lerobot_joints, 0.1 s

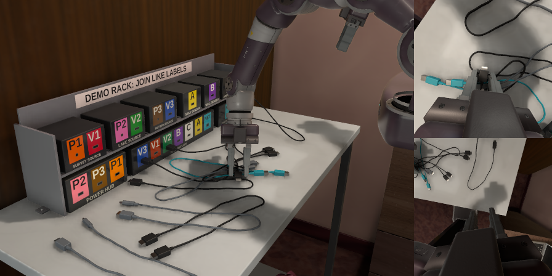R joints 32 -2 9 133 26 33 -74, 332 -300 293, 27 11 -96, 35 -94 -1, 29. L joints -14 52 31 70 -20 41 150, 450 143 21, -16 27 -95, 87 49 0, 28. Torso joints 842. Base. Camera 38 977 490, 48 -79 -38, -85 -52 1
{"right_j1.pos": 32.4, "right_j2.pos": -1.6, "right_j3.pos": 8.7, "right_j4.pos": 132.9, "right_j5.pos": 25.9, "right_j6.pos": 32.7, "right_j7.pos": -73.6, "right_grip.pos": 31, "left_j1.pos": -14.1, "left_j2.pos": 51.9, "left_j3.pos": 31.5, "left_j4.pos": 70.4, "left_j5.pos": -20.3, "left_j6.pos": 40.8, "left_j7.pos": 150.4, "left_grip.pos": 30, "t1.pos": 841.6, "forward.pos": 0.0, "left.pos": 0.0, "turn_left.pos": 0.0}

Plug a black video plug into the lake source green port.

{"right_j1.pos": 32.4, "right_j2.pos": -1.6, "right_j3.pos": 8.6, "right_j4.pos": 132.8, "right_j5.pos": 25.8, "right_j6.pos": 32.7, "right_j7.pos": -73.5, "right_grip.pos": 31, "left_j1.pos": -14.1, "left_j2.pos": 52.1, "left_j3.pos": 31.5, "left_j4.pos": 70.3, "left_j5.pos": -20.3, "left_j6.pos": 40.8, "left_j7.pos": 150.5, "left_grip.pos": 0, "t1.pos": 841.4, "forward.pos": -0.1, "left.pos": 0.0, "turn_left.pos": 0.0}
